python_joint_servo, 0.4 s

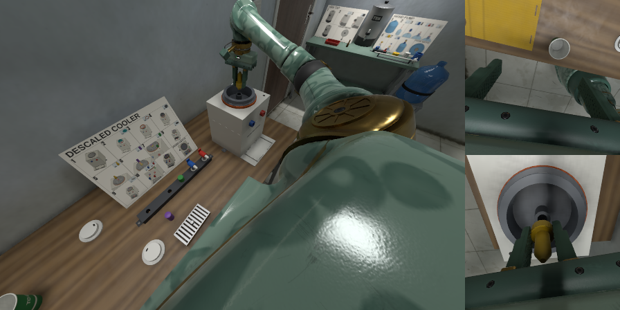R joints 54 66 -26 74 120 -139 -49, 445 -572 329, 1 0 -100, 99 14 1, 29. L joints 40 100 -33 130 130 -104 67, 301 415 347, 1 0 -100, 0 -100 0, 110. Torso joints 402. Base. Camera 90 -59 670, 36 -47 -80, -79 -61 0
right.servo_j([0.940, 1.150, -0.454, 1.286, 2.101, -2.432, -0.864])
right.gripper.move(0.029)
left.servo_j([0.690, 1.746, -0.579, 2.266, 2.276, -1.819, 1.163])
left.gripper.move(0.110)
torso.move(0.402)
base.move(0.000, 0.000, 0.000)

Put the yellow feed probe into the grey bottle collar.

right.servo_j([0.873, 1.144, -0.421, 1.301, 2.036, -2.362, -0.910])
right.gripper.move(0.027)
